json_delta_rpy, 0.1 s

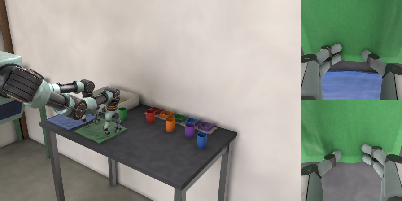R 632 -87 19, 1 5 -100, 100 -4 1, 41, tips 0 -30 146, 12 27 147, -12 29 147. L 639 93 19, 0 -5 -100, -100 4 -1, 40, tips 0 29 145, 12 -28 146, -12 -29 146. Base. Camera -451 -1193 844, 73 56 -38, 61 -79 -1

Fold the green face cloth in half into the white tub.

{"right": {"position": {"x": -0.2, "y": -0.4, "z": -0.3}, "grip": 0.17, "index": {"index_x": 0.0, "index_y": -1.1, "index_z": 0.0}}, "left": {"grip": 0.17, "thumb": {"thumb_x": 0.0, "thumb_y": -1.8, "thumb_z": 0.1}}}
